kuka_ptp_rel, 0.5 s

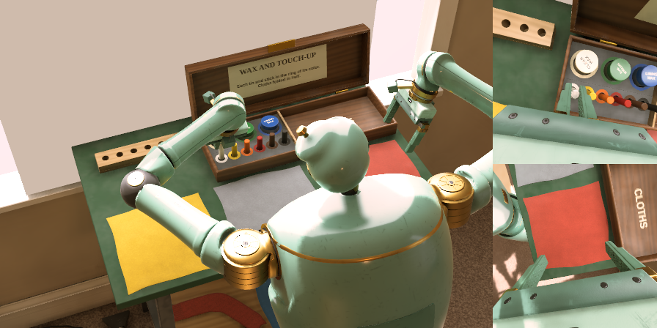R joints 103 74 -56 122 158 -121 5, 443 -283 936, 0 34 -94, 100 1 1, 110. L joints 110 37 -77 107 108 -115 106, 617 151 884, 42 1 -91, 1 -100 -1, 14. Torso joints 130. Base. Camera -763 533 2272, 66 -22 -72, -33 -94 -2

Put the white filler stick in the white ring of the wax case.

L: PTP_REL {A1 -2.37, A2 0.26, A3 -0.43, A4 0.75, A5 -3.10, A6 1.61, A7 -0.33}
L: GRIP(7.7)
